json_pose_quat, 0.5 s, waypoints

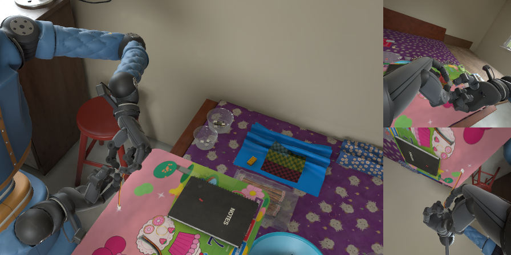R 558 37 466, 22 89 39, -6 41 -91, 3, tips 18 33 108, 25 61 109, 6 44 75, -13 40 67. L 565 40 458, -7 -82 -56, -100 8 1, 0, tips 17 -34 108, 25 -56 109, 6 -45 64, -14 -43 57. Camera 963 -453 1254, -28 64 -72, 90 43 4
{"right": {"position": [0.558, 0.037, 0.466], "rotation": [0.833, -0.541, 0.111, -0.035], "gripper": 0.003, "thumb": [0.018, 0.033, 0.108], "index": [0.025, 0.061, 0.109], "middle": [0.006, 0.044, 0.075], "ring": [-0.013, 0.040, 0.067]}, "left": {"position": [0.565, 0.040, 0.458], "rotation": [0.345, 0.602, -0.648, 0.315], "gripper": 0.000, "thumb": [0.017, -0.034, 0.108], "index": [0.025, -0.056, 0.109], "middle": [0.006, -0.045, 0.064], "ring": [-0.014, -0.043, 0.057]}}

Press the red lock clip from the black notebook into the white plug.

{"right": {"position": [0.559, 0.024, 0.457], "rotation": [0.839, -0.530, 0.114, -0.033], "ring": [-0.013, 0.040, 0.066]}, "left": {"position": [0.568, 0.041, 0.457], "rotation": [0.331, 0.609, -0.655, 0.301], "thumb": [0.018, -0.042, 0.104], "index": [0.024, -0.048, 0.105], "middle": [0.006, -0.045, 0.063], "ring": [-0.013, -0.043, 0.057]}}
